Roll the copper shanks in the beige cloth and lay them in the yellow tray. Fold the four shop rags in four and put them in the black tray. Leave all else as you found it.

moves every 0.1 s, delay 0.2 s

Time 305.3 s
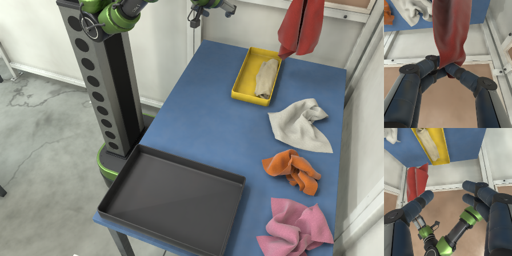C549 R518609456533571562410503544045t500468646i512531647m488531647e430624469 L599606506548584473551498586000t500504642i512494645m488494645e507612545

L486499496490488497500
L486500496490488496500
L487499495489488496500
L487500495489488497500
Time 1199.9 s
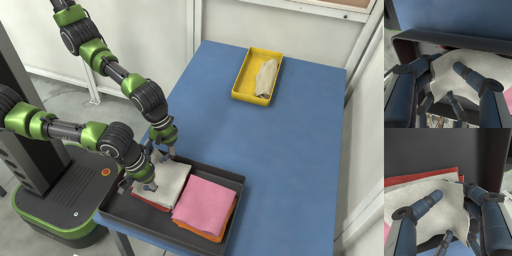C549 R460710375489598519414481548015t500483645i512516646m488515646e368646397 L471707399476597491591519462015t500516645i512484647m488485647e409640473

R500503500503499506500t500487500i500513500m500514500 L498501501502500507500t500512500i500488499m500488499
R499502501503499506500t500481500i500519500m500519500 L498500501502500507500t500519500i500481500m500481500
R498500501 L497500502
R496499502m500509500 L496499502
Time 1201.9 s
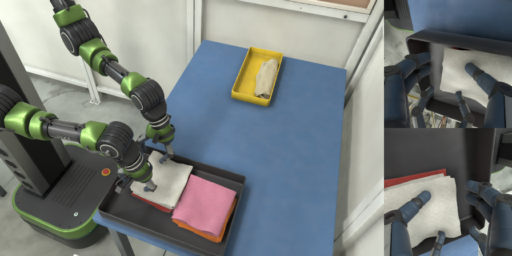C549 R456710377483596522415474546054t500464645i512535646m488535647e368646397 L467707401470595493589526463054t500536645i512465647m488465647e408640473

R499485501t500483500i500517500m500517500 L499485501t500517500i500483500m500483500
R499473501500501500500t500476500i500524500m500524500 L499473502t500523500i500476500m500476500
R497466501499501500500t500474500i500524500m500522500 L498466503500500499500t500525500i500473500m500476500
R495463499497501497500t500477500i500523500m500522500 L497464505499500496500t500522500i500477499m500477499
R491464497496500493500 L496466508498500492500i500486499
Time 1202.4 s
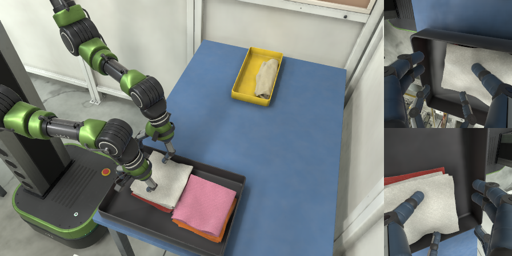C549 R456706377483596522415474546085t500448646i512551647m488550647e367646397 L467703401470595493589526463084t500551646i512450647m488450647e408640474

R488465495494500489500m500509499 L494468511497500488500t500508499i500493499m500491499
R485467494493500487500i500502500 L493470513496499486500i500497500m500497500
R484468493492500486500 L493471514495499485500t500502500
R484469493492500486500 L493472514495499485500
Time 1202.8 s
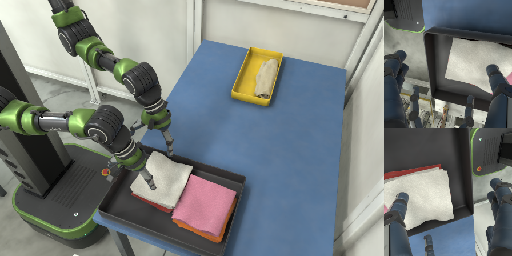C549 R454695376489598518414482548126t500425646i512573647m488572647e362648398 L466692403477597492591518462126t500573646i512427646m488427646e404643477

R484469493493500487500 L493473514495499485500
R485469493493500487500 L493473514496499485500
R485470492493500487500 L493473514496499485500
R485470492492500486500 L493473514495499485500
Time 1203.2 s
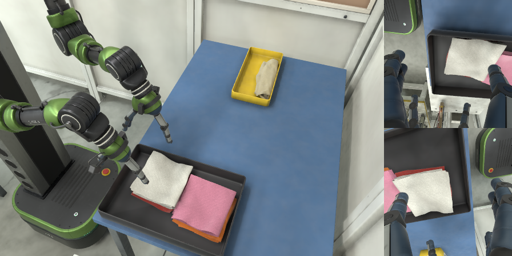C549 R450685374505599509413500549126t500425646i512574647m488573646e352651401 L465683407494599486593500463126t500575645i512426647m488426647e396648485

R484470492492500486500 L493473513495499485500
R484470493492500486500 L493474513495499486500
R486474494493500488500 L494477512496499487500
R489480496495500491500 L495482510497500490500
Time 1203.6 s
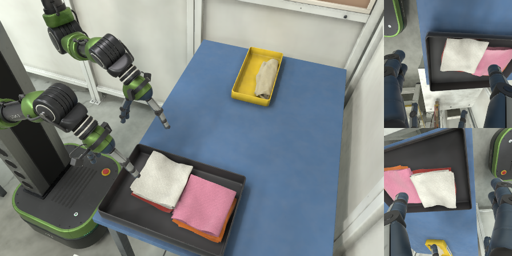C549 R446675371520598501414517548126t500425646i512574647m488573646e342653404 L463674411511597480592483464126t500575646i512426647m488426647e389651491

R494488498 L497489506498500494500
R497494499 L498494503499500497500
R499497500499500499500
R499499500
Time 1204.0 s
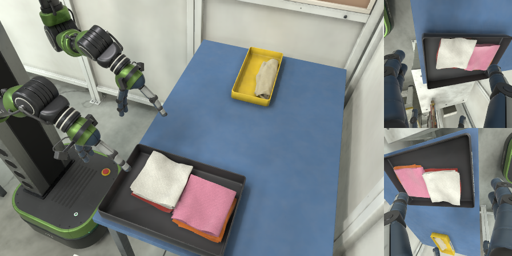C549 R442668369531595495417530546126t500425646i512574647m488573646e335654406 L462667415523595477589470466126t500575646i512426647m488426647e384652496

hold
hold
hold
hold
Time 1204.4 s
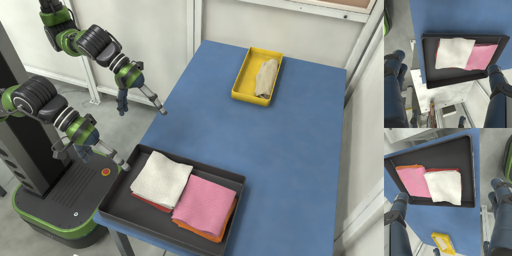C549 R442667368532595494417531546126t500425646i512574647m488573646e334654406 L462667415524594476589469466126t500575646i512426647m488426647e383653497

hold
hold
hold
hold
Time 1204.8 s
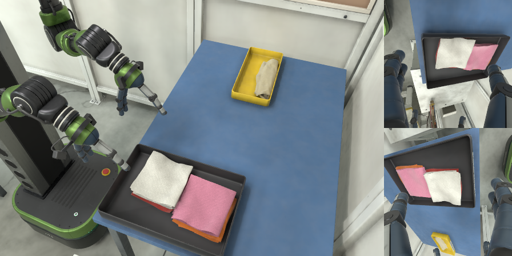C549 R442667368532595494417531546126t500425646i512574647m488573646e334654406 L462667415524594477589469466126t500575646i512426647m488426647e383653497

hold
hold
hold
hold
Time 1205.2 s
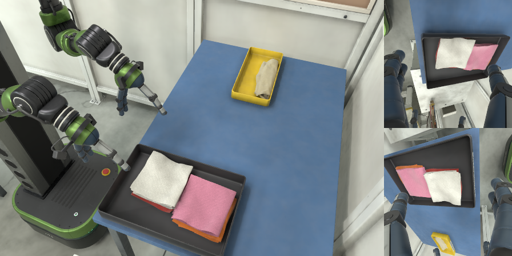C549 R442667368532595494417531546126t500425646i512574647m488573646e334654406 L462667415524594477589469466126t500575646i512426647m488426647e383653497

hold
hold
hold
hold
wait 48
done
